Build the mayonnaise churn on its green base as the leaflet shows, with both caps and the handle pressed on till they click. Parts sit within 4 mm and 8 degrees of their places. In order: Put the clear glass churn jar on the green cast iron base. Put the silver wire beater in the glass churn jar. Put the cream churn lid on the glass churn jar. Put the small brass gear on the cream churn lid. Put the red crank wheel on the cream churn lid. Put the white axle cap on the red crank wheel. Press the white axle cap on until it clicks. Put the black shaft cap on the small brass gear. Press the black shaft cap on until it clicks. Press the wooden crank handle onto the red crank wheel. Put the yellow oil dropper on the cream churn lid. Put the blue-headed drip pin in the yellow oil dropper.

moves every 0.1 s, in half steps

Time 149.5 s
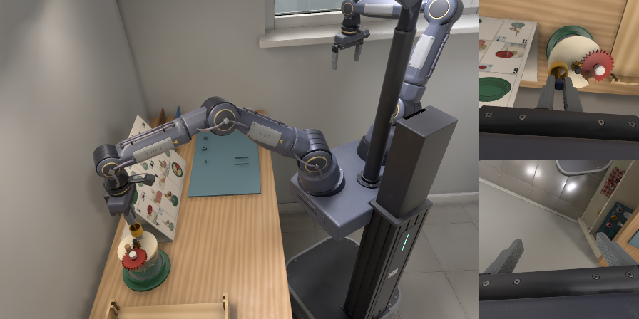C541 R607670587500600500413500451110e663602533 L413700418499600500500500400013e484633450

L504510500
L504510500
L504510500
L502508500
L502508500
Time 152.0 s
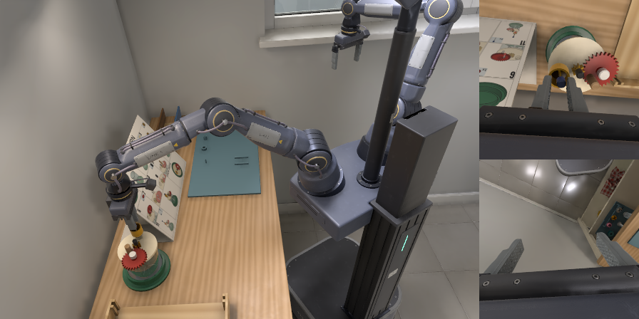C541 R607670587500600500413500451110e663602533 L413703418500600500501500400030e484634450

L524434493500482500540
L540430490500470500540
L555440486500466500540
L559456486500464500540
L551470488500464500530
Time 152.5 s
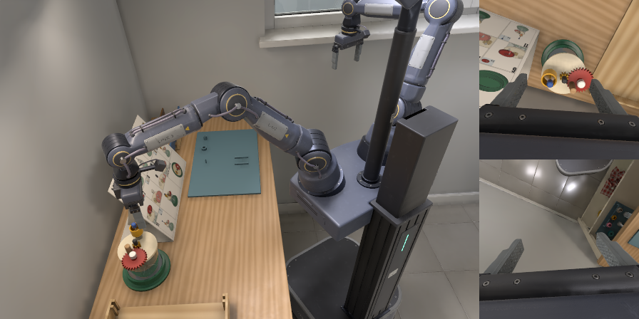C541 R607670587500600500413500451110e663602533 L423690415500600500524500403094e492623451

L536480491500472498500
L520490495500484498500
hold
hold
hold
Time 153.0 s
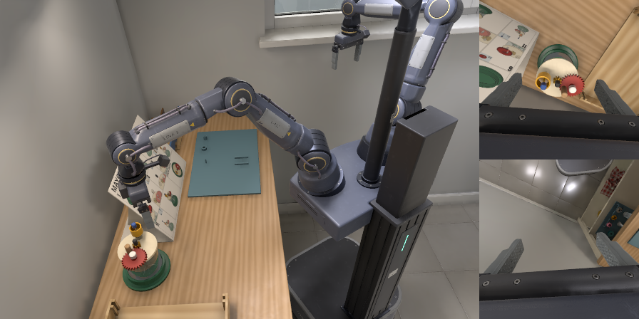C541 R607670587500600500413500451110e663602533 L427688415500600500537500407110e495620452

L504498498
hold
hold
hold
L502498500
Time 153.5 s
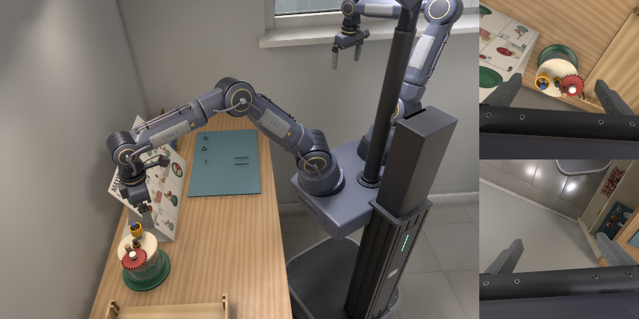C541 R607670587500600500413500451110e663602533 L427688414500600500537500407110e495620452

done
